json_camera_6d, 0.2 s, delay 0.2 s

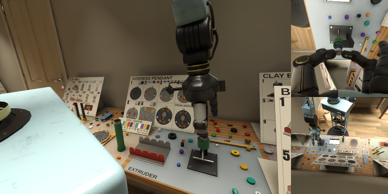R 186 100 435, 19 95 25, 44 -31 84, 13, tips 0 -21 158, 30 111 167, 0 15 159, -30 111 167. Camera 1141, -8 -96 -26
{"arm": {"position": [0.186, 0.100, 0.435], "rotation": [-0.878, 0.054, 0.476, 0.438, -0.313, 0.843], "gripper": 0.013, "thumb": [0.000, -0.021, 0.158], "index": [0.030, 0.111, 0.167], "middle": [0.000, 0.015, 0.159], "ring": [-0.030, 0.111, 0.167]}}

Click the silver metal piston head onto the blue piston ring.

{"arm": {"position": [0.186, 0.099, 0.435], "rotation": [-0.878, 0.053, 0.476, 0.438, -0.312, 0.843], "gripper": 0.000, "thumb": [0.000, -0.019, 0.157], "index": [0.030, 0.111, 0.167], "middle": [0.000, 0.011, 0.158], "ring": [-0.030, 0.111, 0.167]}}
